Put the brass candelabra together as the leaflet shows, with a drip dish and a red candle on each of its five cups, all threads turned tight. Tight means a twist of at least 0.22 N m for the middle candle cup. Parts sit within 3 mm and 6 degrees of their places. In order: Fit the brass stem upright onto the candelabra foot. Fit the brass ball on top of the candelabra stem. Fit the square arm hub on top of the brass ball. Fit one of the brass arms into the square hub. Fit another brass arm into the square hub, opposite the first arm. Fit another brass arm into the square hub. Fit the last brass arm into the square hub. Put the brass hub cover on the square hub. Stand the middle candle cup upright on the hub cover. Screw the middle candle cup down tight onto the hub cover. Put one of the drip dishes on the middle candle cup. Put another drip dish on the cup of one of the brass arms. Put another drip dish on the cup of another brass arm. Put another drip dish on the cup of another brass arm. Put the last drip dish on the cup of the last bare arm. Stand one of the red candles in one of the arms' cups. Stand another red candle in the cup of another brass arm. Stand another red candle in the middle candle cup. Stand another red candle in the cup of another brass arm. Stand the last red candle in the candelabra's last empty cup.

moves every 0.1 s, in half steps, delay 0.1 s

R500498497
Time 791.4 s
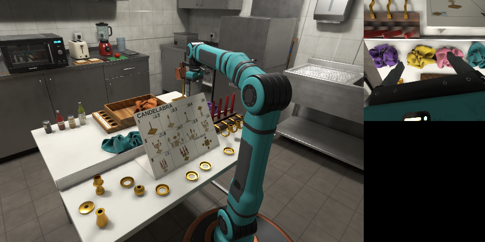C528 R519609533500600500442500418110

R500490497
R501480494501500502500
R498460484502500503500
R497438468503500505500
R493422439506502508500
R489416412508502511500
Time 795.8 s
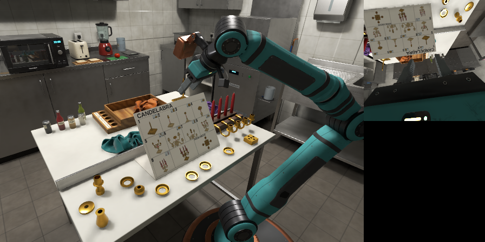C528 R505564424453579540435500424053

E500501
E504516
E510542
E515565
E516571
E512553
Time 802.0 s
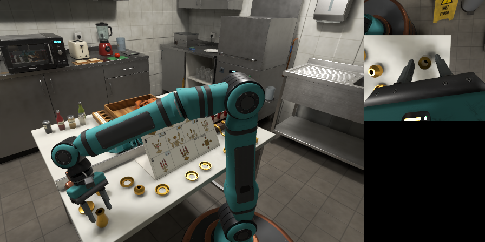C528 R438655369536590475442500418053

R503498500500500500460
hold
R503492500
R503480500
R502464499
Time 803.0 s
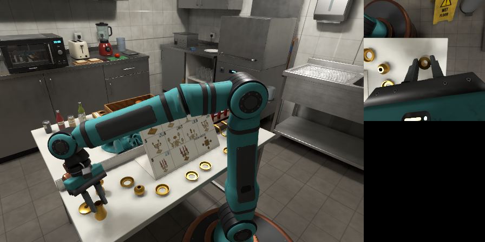C528 R438645369536590475442500418029

hold
R503494500
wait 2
R503488500
R503476500
R503456500
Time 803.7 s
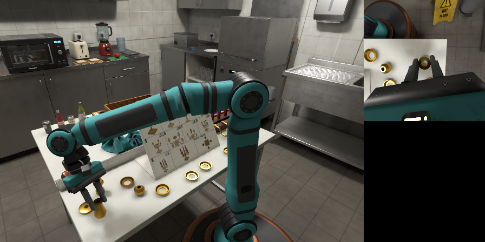C528 R438643368536590475442500418029

R501438502
R500426500
R503424500
R503436500
R503454500
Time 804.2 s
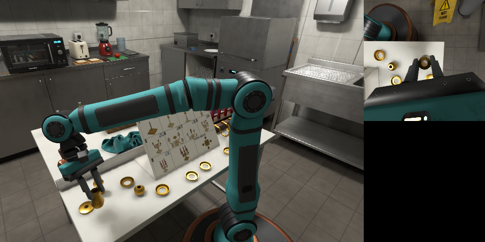C528 R438630369536590475442500418029

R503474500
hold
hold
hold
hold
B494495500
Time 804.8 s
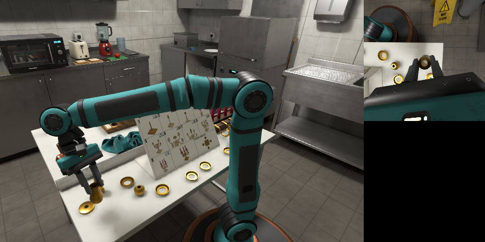C528 R438626369536590475442500418029

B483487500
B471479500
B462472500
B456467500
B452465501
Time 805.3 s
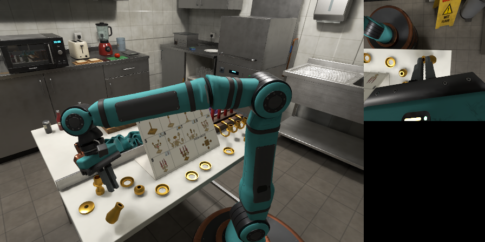C528 R455626369536590475442500418000

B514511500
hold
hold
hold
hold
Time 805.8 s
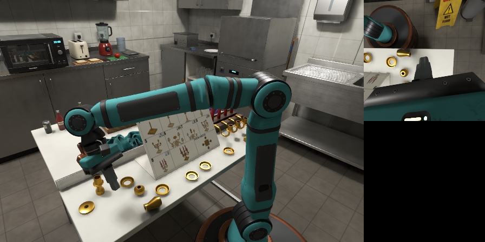C528 R451628370537589475442501418000

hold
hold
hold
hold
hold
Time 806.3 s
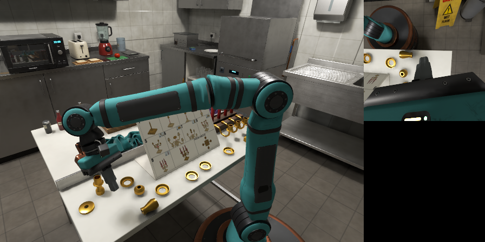C528 R453626369536590475442500418000

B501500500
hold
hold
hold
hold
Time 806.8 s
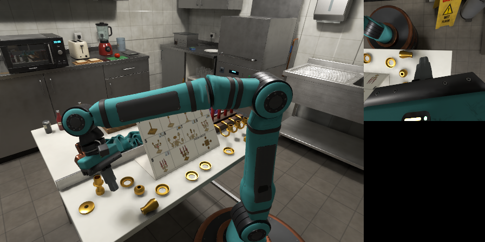C528 R452626369536590475442500418000

R511502505502508503500
R519508509506516508500
R531516515514534517500
R537522519523550523540
R541528523532568528540
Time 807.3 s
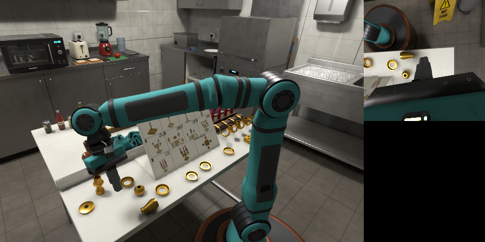C528 R455628370528593476433501426000

R542530526539580528540
R541532529547588525520
R538534529550590522500
R533536528554590516500
R532538526556590509500
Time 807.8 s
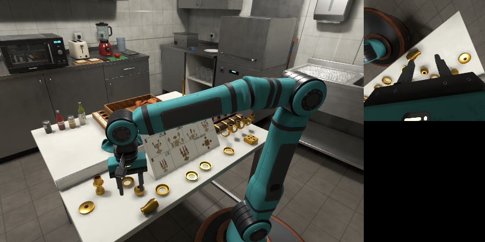C528 R464636376502600498403501477052

R530540525557590499500
R531544523556590492500
R530548519555590484500
R530552515550588477500
R529554512543582472500
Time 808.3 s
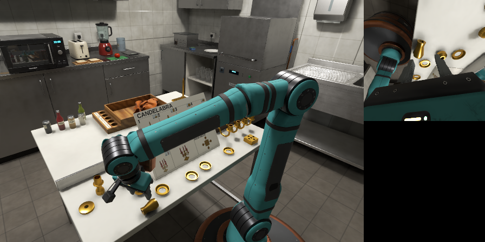C528 R470645381516593534409500542052

R525554509537572473500
R522546506525552477500
R518536505515534484500
R513520504
hold
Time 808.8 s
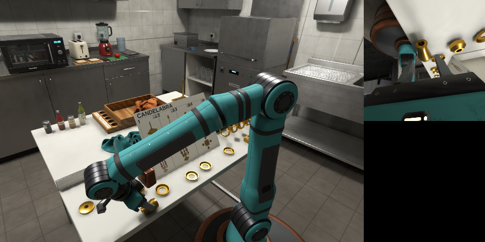C528 R474656383545580539435499576052

hold
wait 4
R501498498
hold
hold
hold
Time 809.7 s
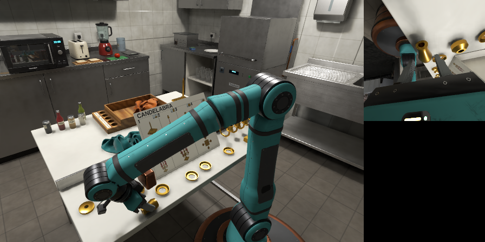C528 R474656383547579539436500577052

R506508505
R511518512
R517528517
R522532518
R522532518
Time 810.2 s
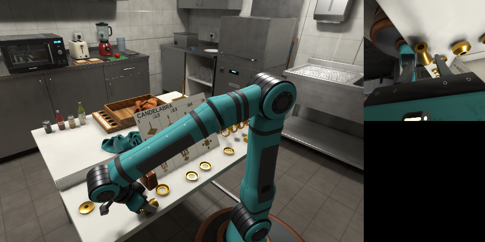C528 R476660384547579539436500577052

R518526515500502500500
R512516510
hold
R504500501
hold
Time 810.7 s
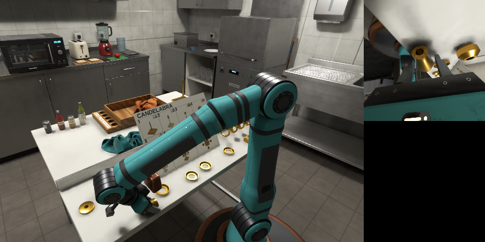C528 R478664387547579538437500577052

R503498500500500500460
R503498500500500500460
R502498501500500500460
R502498501500500500490
R502490501500500500490
R503480500500500500490
R503464500
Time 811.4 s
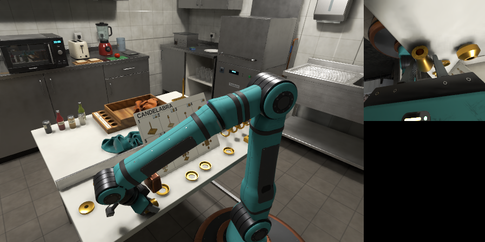C528 R478664387547579538437500577042

R503450500
R502444501
R502450501
R502462501
R503478500
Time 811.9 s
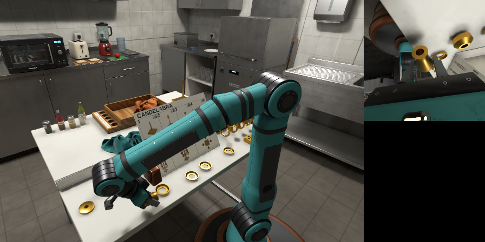C528 R478656387547579538437500577042

hold
hold
hold
R502484501496500505500
R501468506491500511500
R502444520479500526500
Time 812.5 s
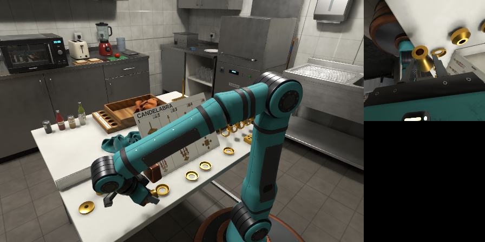C528 R478653387547580538437500577042

R502426535466500545500
R504418549454498560500
R502420561445498571500
R502428564445498571500
R502438561448500566500
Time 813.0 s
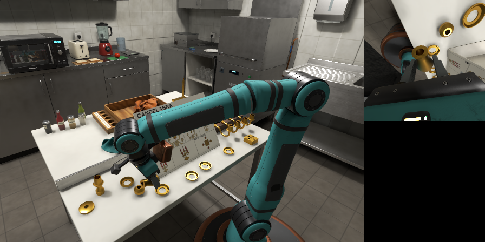C528 R478640394519597515436501577042

R502444557453500560500
R502446557460502555500
R504446561463502550500
R505446559467502546500
R506454552473500535500
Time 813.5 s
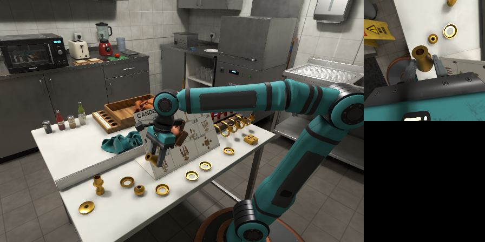C528 R479628406477595480436500577042

R507464542482500524500
R504476527
hold
R502494504499500502500
hold
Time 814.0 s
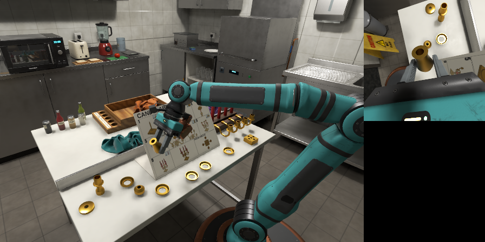C528 R479621415462587469436499577042

hold
hold
B497499500
B488492500
B476482500
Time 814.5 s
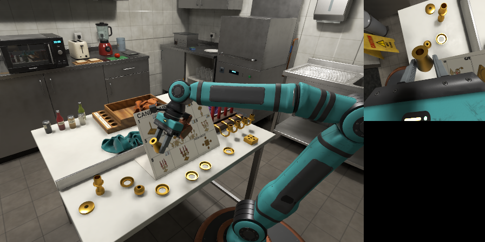C528 R480622415462587468436500577042

B465474500
B459470500
B458469500
B462472500
B471479500
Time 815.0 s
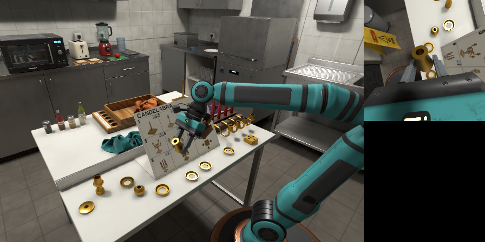C528 R503621415461587468436500577042

B484488500
B495494500
B498492500
R498498499 B496483500
B494472500
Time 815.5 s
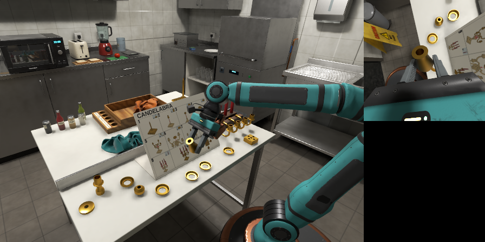C528 R513622416462587468436500577042

B492463500
B490456500
B488449500
B486443500
B485438500
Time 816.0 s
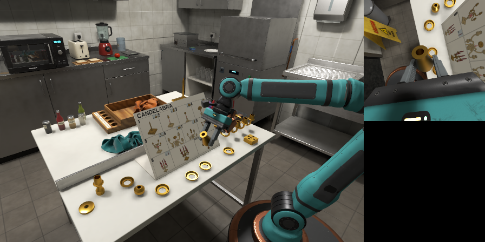C528 R529621430462587468436500577042

B485435500
B485433500
B484432500
B484433500
B485435500
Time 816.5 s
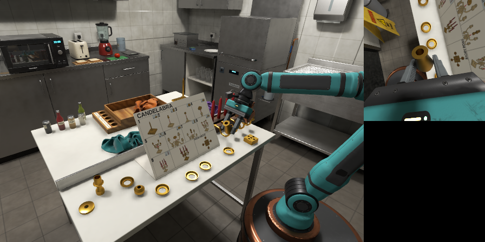C528 R556621454461587468436500577042

B486439500
B487444500
B488450500
B490457500
B492465500
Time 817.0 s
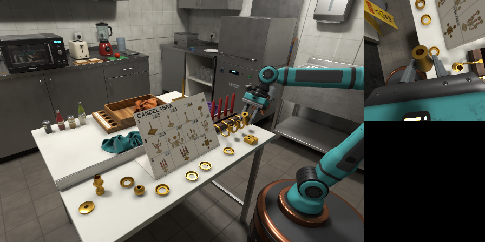C528 R581621476461587468436500577042

B494474500
B496484500
B498493500
hold
hold
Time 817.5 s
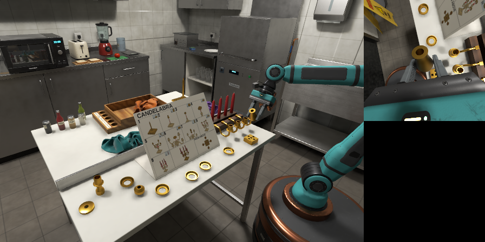C528 R590621484461587468436500577042

hold
hold
R499488504
R493478515
R481468539499502502500
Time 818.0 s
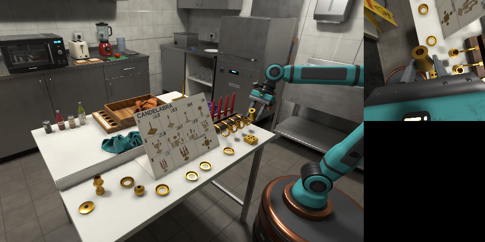C528 R590621484461587468436500577042

R465464564497502503500
R448464595496504505500
R436470616495504506500
R428476630494506508500
R426480633494506511500
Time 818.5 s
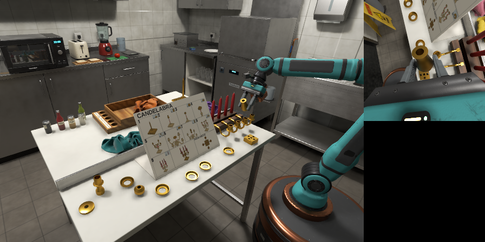C528 R580614501459585467437500578042

R426484635494506511500
R426486635493508512500
R425488637493508512500
R425490636492508514500
R425492636492508514500
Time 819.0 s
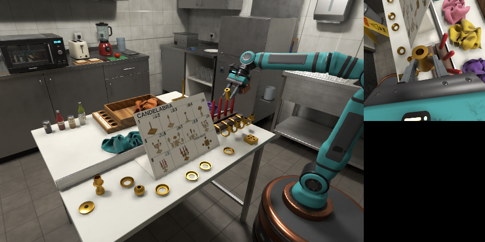C528 R564611530451579464441500581042

R425492636492510514500
R425494635491510513500
R423494634491510513500
R423496634490508515500
R425494635492508516500
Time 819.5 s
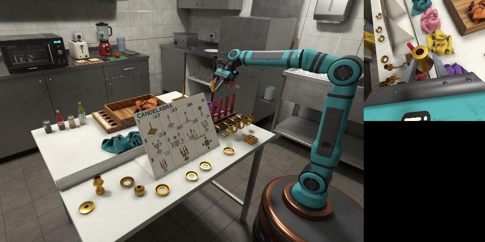C528 R548610559442572462446501584042

R425494635492510516500
R424494634492510516500
R425496634494510515500
R424496636494508515500
R423496633492508514500
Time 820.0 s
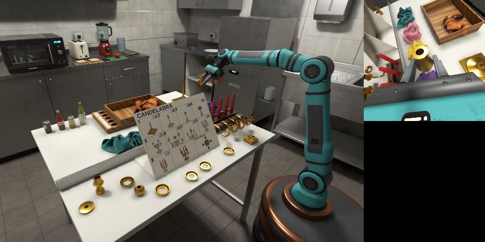C528 R531610588432563462451500587042

R424496634492508514500
R424496634493508512500
R424498634495508513500
R426500633496506512500
R428502627497506510500
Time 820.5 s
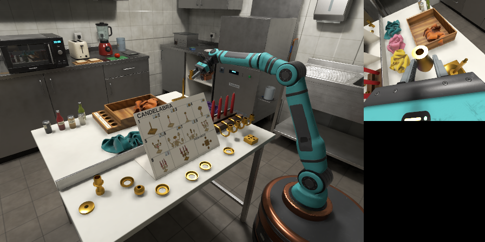C528 R515610617425555463456500590042

R437504612497504507500
R447506592497504507500
R465510561
R480512533
R493508510
